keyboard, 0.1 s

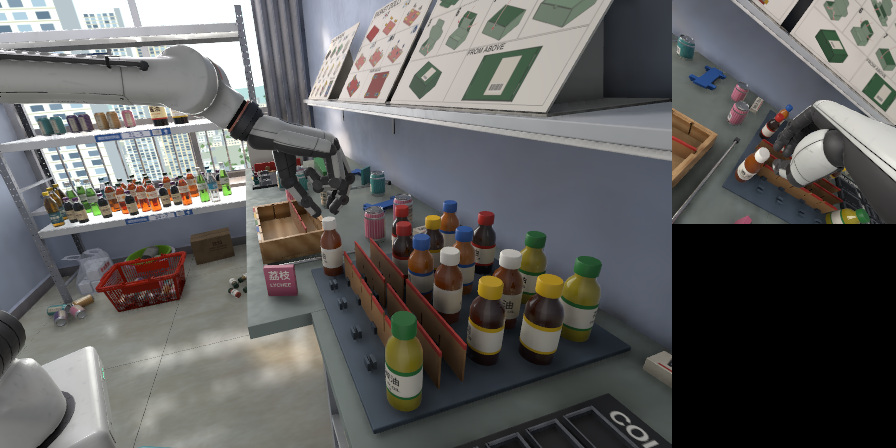R -42 206 586, 18 98 6, 94 -19 27, 13, tips 21 50 176, 34 84 178, 9 84 178, -14 57 93, -30 55 85. Base. Camera 1219, -3 39 92, 100 8 0

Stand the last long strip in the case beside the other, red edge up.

> d10 f8 s21
